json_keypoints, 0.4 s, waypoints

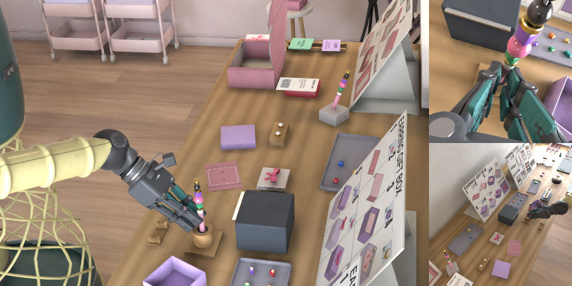R 737 -321 71, 71 -5 -71, -8 -100 0, 11. Camera 1055 -1343 945, -20 82 -54, 98 19 -8
{"arm": {"points": [652.0, -314.1, 155.5, 737.8, -305.2, 70.7, 735.4, -335.8, 70.7]}}

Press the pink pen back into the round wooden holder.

{"arm": {"points": [651.8, -313.8, 150.1, 737.3, -310.4, 65.3, 735.7, -330.3, 65.3]}}
